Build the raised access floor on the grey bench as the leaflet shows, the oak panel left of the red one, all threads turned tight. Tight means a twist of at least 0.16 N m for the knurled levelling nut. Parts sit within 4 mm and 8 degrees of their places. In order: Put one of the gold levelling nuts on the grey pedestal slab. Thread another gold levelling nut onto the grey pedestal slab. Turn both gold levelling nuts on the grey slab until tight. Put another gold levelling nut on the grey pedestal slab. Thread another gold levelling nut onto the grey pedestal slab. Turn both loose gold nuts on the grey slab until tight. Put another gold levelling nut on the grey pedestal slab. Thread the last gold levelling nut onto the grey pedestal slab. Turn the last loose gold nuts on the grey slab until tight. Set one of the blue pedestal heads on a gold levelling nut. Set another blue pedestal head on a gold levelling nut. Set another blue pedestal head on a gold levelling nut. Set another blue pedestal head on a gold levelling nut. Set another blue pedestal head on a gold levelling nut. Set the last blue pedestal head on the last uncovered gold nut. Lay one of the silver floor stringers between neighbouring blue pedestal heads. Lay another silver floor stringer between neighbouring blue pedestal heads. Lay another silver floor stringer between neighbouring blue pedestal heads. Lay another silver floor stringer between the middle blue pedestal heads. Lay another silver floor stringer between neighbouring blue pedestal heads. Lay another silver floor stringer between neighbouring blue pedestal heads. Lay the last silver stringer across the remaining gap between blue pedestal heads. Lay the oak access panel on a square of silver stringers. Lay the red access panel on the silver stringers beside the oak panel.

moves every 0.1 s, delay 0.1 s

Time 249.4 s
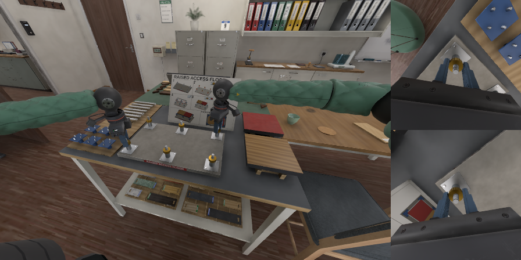C536 R530602388500600500433500425030e640535326 L420602363500600500480500598030e316549293

R501499498500552500500 L502498498500552499500
R501499498500552500500e494494503 L502498498500552500500
R501499498500552500500 L502498498500552500500
R501499498500553500500 L502498498500552499500e503498504
R501499498500552500500 L502498498500551499500
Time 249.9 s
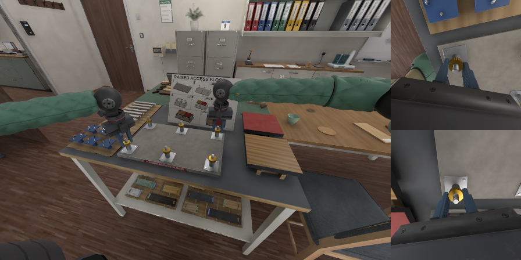C536 R530602388500600500402500522030e640530326 L421602363500600500576500565030e316549293

R501499498500545500500 L502498498500545500500
R501499498500538500500 L502498498500538500500
R501499498500530500500e495497503 L502498498500530500500
R501499498500524500500 L502498498500524500500
R501499498500519500500 L501498498500519500500
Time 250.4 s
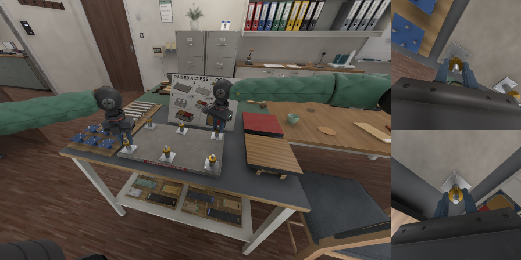C536 R530602388500600500438500578030e639528326 L421602363500600500600500505030e316549293

R501499498500514500500 L501498498500514500500
R501499498500508500500 L501498498500509500500
hold
R501499498500501500500
hold
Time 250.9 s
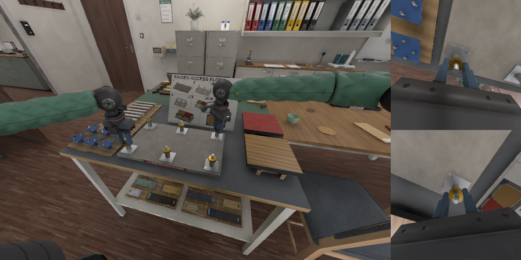C536 R530602388500600500455500589030e639527326 L421602363500600500599500483029e316549293

R501499499500500500500
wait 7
R501499499500500500512 L502498499500500500539
hold
hold
hold
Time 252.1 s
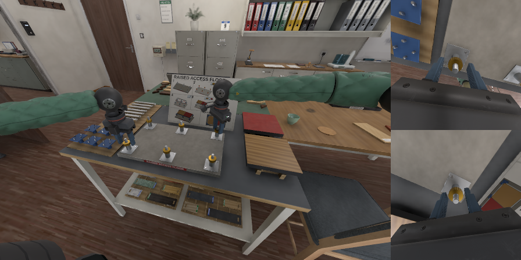C536 R530602388500600500455500590042e639527326 L421602363500600500599500483064e316549294

hold
R500493498 L500495498
R500485498 L500489498
R501476497500495500500 L501483499
R503470496500488500500 L501478499
